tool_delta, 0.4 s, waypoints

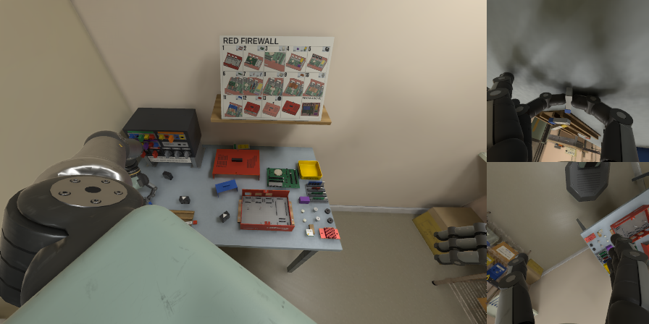R 410 327 45, 0 100 0, -83 0 56, 126, tips 0 -75 145, 23 74 147, 0 74 147, -23 74 147. L -475 792 418, 18 88 -43, 68 21 70, 4, tips 0 13 128, 23 -87 141, 0 -9 130, -23 -86 141. Base. Camera 1656, 0 76 64, 100 0 0

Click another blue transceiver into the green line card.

R500501500500500500500 L499503499500500500502t500501500i500498499m500499500r500498498 B500500499
